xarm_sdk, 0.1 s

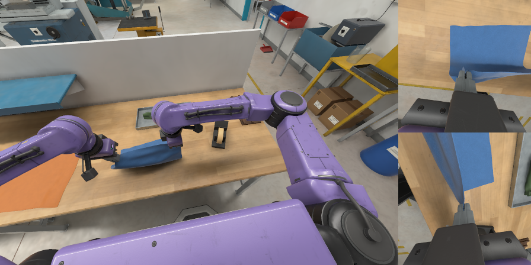R 417 31 136, 15 1 -99, 99 6 15, 2. L 385 269 150, 15 -1 -99, -3 -100 1, 3. Base. Head -10 55. Camera 121 -12 623, 56 -10 -82, -17 -98 0
right.set_servo_cartesian([417.0, 31.4, 136.2, 171.3, -0.1, 93.5])
right.set_gripper_position(18)
left.set_servo_cartesian([385.3, 268.7, 149.7, 179.6, -8.6, -1.9])
left.set_gripper_position(26)
base.move(0.0, 0.0, 0.0)
head.move(-9.9, 55.0)

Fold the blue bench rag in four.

right.set_servo_cartesian([418.2, 35.0, 134.1, 173.5, 0.4, 97.5])
right.set_gripper_position(27)
left.set_servo_cartesian([373.0, 269.5, 143.7, 180.1, -4.1, 5.6])
left.set_gripper_position(49)
base.move(-0.2, 0.0, 0.0)
